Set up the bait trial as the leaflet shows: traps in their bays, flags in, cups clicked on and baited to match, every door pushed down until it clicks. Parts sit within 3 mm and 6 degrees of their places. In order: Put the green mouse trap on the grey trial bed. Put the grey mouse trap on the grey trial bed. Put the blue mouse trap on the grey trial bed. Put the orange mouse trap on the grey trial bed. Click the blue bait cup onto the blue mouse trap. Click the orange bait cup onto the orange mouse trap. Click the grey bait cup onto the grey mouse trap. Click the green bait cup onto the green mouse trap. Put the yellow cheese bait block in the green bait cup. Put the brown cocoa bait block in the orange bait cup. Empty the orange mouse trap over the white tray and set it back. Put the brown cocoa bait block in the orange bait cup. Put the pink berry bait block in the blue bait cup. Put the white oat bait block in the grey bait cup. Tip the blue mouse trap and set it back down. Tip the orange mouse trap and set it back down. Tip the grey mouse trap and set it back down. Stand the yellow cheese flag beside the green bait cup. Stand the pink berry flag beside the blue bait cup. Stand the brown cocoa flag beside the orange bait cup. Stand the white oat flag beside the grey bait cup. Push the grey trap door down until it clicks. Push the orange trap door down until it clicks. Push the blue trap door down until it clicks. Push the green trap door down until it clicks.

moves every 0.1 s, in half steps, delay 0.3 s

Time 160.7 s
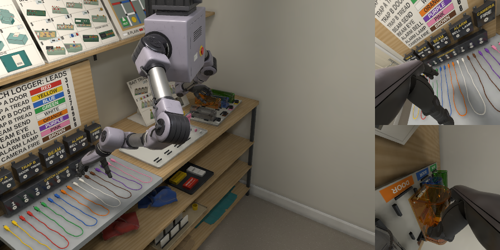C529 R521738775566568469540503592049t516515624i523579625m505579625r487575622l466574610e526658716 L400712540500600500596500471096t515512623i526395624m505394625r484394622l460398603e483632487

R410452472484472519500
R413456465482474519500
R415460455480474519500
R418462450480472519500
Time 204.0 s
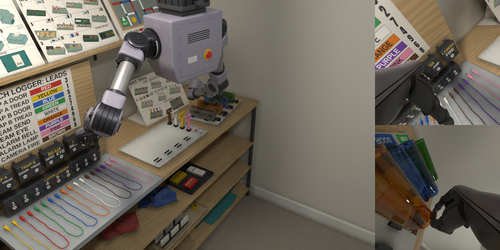C529 R546740761556579474561483577004t515533624i522560625m505544567r488542560l473539554e535676685 L382712592500600500568500427096t515512623i526395624m505394625r484394622l460398603e428632505

Rm500499505r500499504l500499503
Rt500496500m500500505r500499505l500499504
Rm500500505
Rm500500503r500500502l500500502
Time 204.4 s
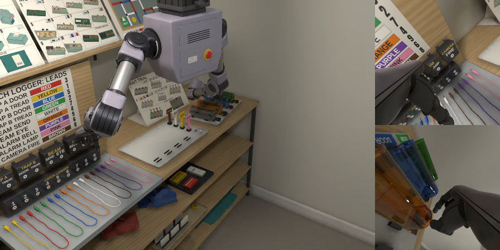C529 R546740761556579474561483577010t515529624i522564625m505544568r488541561l473538555e535676685 L382712592500600500568500427096t515512623i526395624m505394625r484394622l460398603e428632505

Rr500500501
Rl500500501
hold
Rr500500501
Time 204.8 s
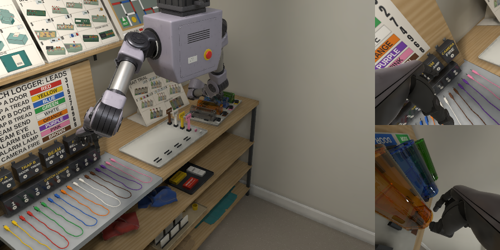C529 R546740761556579474561483577013t515526624i522566625m505544574r489540565l473538559e535676685 L382712592500600500568500427096t515512623i526395624m505394625r484394622l460398603e428632505

hold
Rt500498500i500502500
R500496500t500495500i501505500
R500490500t500495500
R498472498500498500500
R495458493496492501500
R487464483474478507500i500501500
R478480475452464517500
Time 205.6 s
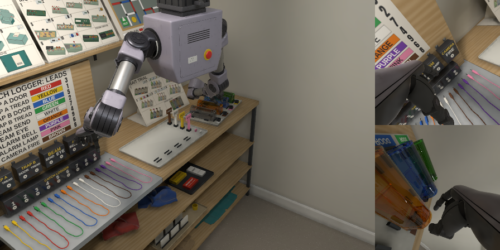C529 R546739761556579474561483577020t515522624i523571625m505544574r489540566l473538559e535676685 L382712592500600500568500427096t515512623i526395624m505394625r484394622l460398603e428632505

R473490468439454521500
R472492466439450523500
R468494463442446526500
R468494465446442526500
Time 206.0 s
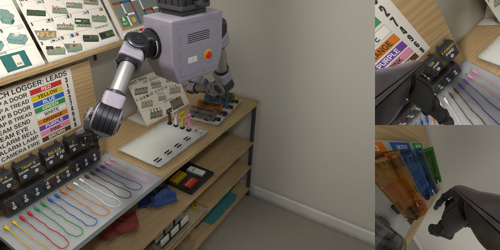C529 R543732757555577467546505589021t515521624i523572625m505544574r489540566l473538559e542676681 L382712592500600500568500427096t515512623i526395624m505394625r484394622l460398603e428632505

R470494464452440527500
R469494461456438530500
R471494462461438531500
R469496459465436532500
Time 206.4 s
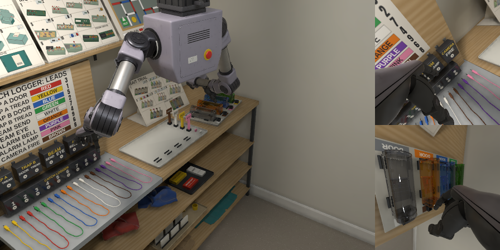C529 R535731748558571460499550587021t515521624i523572625m505544574r489540566l473538559e551674679 L382712592500600500568500427096t515512623i526395624m505394625r484394622l460398603e428632505

R471498460471436533500
R471498460475436534500
R473498460481434537500
R473498460485436538500
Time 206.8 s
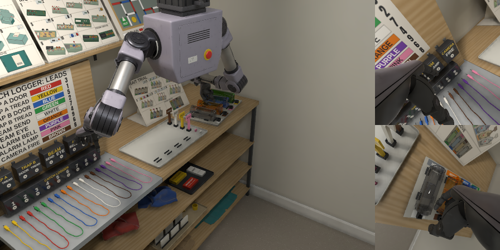C529 R530730742559574468457563565021t515521624i523572625m505544574r489540566l473538559e559672678 L382712592500600500568500427096t515512623i526395624m505394625r484394622l460398603e428632505

R475500459488438540500
R475502461492440539500
R477504459498442540500
R475504459502444543500
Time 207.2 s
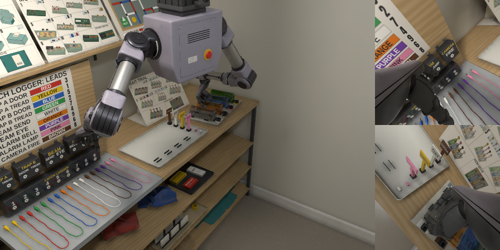C529 R524730734551585484420553527021t515521624i523572625m505544574r489540566l473538559e571666677 L382712592500600500568500427096t515512623i526395624m505394625r484394622l460398603e428632505

R477506459506446544500
R477508461510450545500
R479510461512454543500
R480512464514456543500
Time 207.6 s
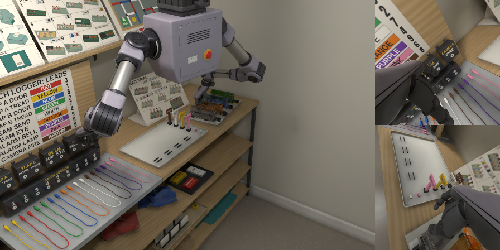C529 R518730726528596501405528488021t515521624i523572625m505544574r489540566l473538559e582657677 L382712592500600500568500427096t515512623i526395624m505394625r484394622l460398603e428632505

R479514463518460544500
R479516461520464545500
R479518461522468543500
R480524464523472541500
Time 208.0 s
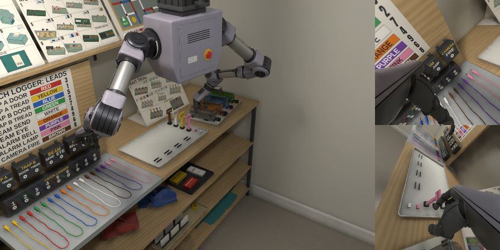C529 R512732718495599515409502458021t515521624i523572625m505544574r489540566l473538559e590650676 L382712592500600500568500427096t515512623i526395624m505394625r484394622l460398603e428632505

R484550468522478535500
R484570475519484526500
R487568483511492516500
R495552493505496507500
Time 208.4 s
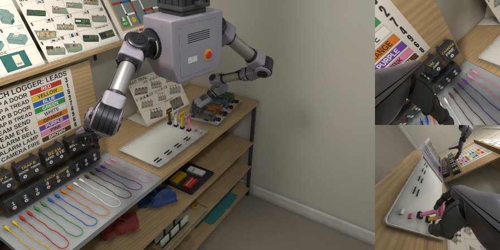C529 R506737710462589525423485438021t515521624i523572625m505544574r489540566l473538559e591649673 L382712592500600500568500427096t515512623i526395624m505394625r484394622l460398603e428632505

R502526500
R502510500
hold
hold
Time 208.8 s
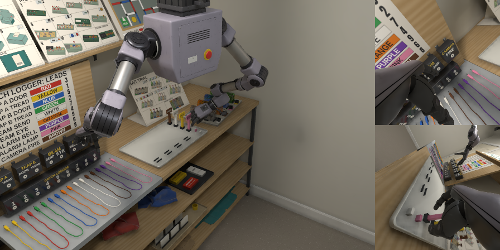C529 R504749708452583529428482433021t515521624i523572625m505544574r489540566l473538559e583659666 L382712592500600500568500427096t515512623i526395624m505394625r484394622l460398603e428632505

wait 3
R502514500t500504500i500497500
R502528498500502500500t500507500i499493500
R501536496t500510500i499490500
R500534498t500511500i499489500
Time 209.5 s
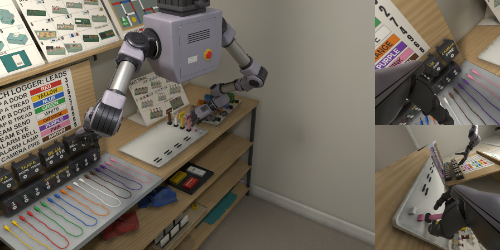C529 R504749708452583529428483433021t515521624i523572625m505544574r489540566l473538559e582659666 L382712592500600500568500427096t515512623i526395624m505394625r484394622l460398603e428632505

R500526500t500502500i500498500
R500518500t500506498i499494498m500500499r500500498l500500499
R502512500t500501499i500498499m500500501r500499500l500500501
Rt500505499i499493499m500500499r500500499l500500499
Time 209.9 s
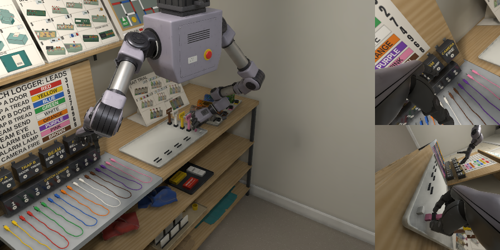C529 R504756708453583530428482433005t515532625i522561626m505544574r489540566l473538559e577664665 L382712592500600500568500427096t515512623i526395624m505394625r484394622l460398603e428632505

Rt501508498i499490497m500500497r500500497l500500498
Rt502510497i499488496
Rt502511497i499490496m500500497r500500497l500500498
Rm500500497r500500497l500500498
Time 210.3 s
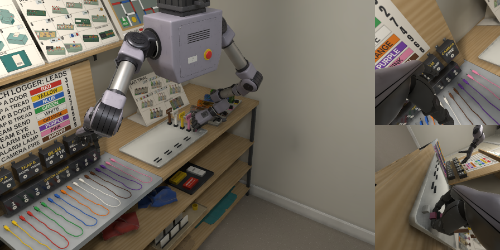C529 R504758708453583530428482433004t514533624i522560625m505543574r489540566l473538559e576664665 L382712592500600500568500427096t515512623i526395624m505394625r484394622l460398603e428632505

R500496500m500500497l500500498
R505478507496504497500m500500497r500500497l500500498
R511460514493510493500
R519446530489520486500t503510497m500500497r500501497l500501498
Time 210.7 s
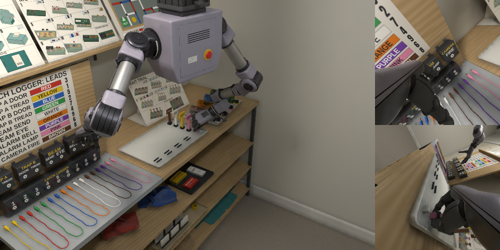C529 R504758708453583530428483433001t514534623i521558625m505544570r489540562l473538556e576664665 L382712592500600500568500427096t515512623i526395624m505394625r484394622l460398603e428632505

R521444541483530482500
R517448550479536482500
R512456553479538482500m500501498r500501499l500501498
R506462552479540484500
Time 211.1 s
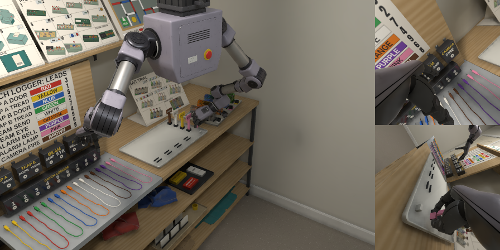C529 R507750712462588528420484442002t514534624i521559625m505544566r488541558l473538554e585657668 L382712592500600500568500427096t515512623i526395624m505394625r484394622l460398603e428632505

R506466554480542486500
R503470558482544486500
R502472562482544486500
R504474564484546487500
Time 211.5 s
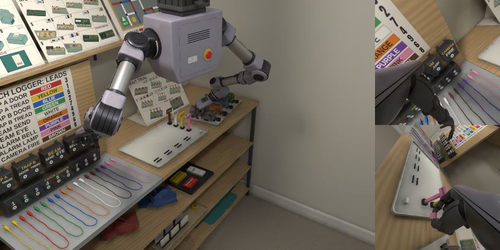C529 R510742721478595523407487464002t514534624i522559625m505544564r488542557l472539552e588653672 L382712592500600500568500427096t515512623i526395624m505394625r484394622l460398603e428632505

R507476571487550485500
R511482571489554484500
R514486574489556484500
R520490575493558484500
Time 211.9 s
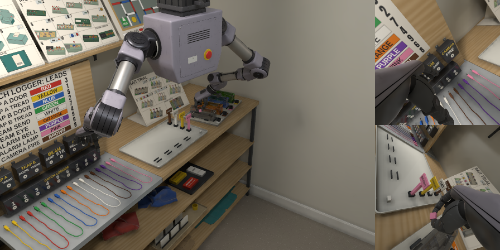C529 R512736733494599514400494496003t514534624i522559625m505545563r488542556l472540551e588652677 L382712592500600500568500427096t515512623i526395624m505394625r484394622l460398603e428632505

R525492574495560485500
R530496569499560485500
R532496569501562486500
R535500564501560486500
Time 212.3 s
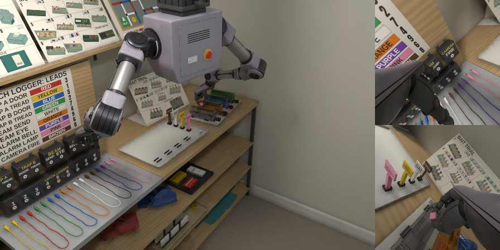C529 R515733748509599506406506534003t514534624i522559625m505545563r488542556l472540551e583655681 L382712592500600500568500427096t515512623i526395624m505394625r484394622l460398603e428632505

R537502560503560486500t504510497m500500499r500501499l500501499
R540502555505560487500
R541504551507560487500
R544504547509560487500
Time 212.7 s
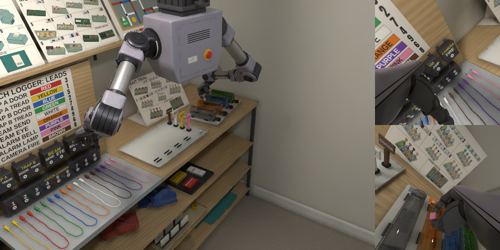C529 R522732762519598498430515570003t514534624i522559625m505545563r488542556l472540551e577659684 L382712592500600500568500427096t515512623i526395624m505394625r484394622l460398603e428632505

R545506541509560487500
R548508538510560488500
R549508534510560488500
R550510528512560488500
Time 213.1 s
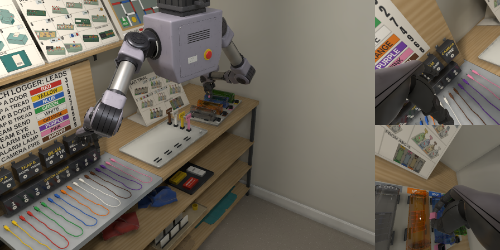C529 R531732773525597492467516593003t515534624i522559625m505545562r488543556l472540551e569663686 L382712592500600500568500427096t515512623i526395624m505394625r484394622l460398603e428632505

R548510524513560486500
R550514516515558485500
R551514512515558485500
R552516506515556485500
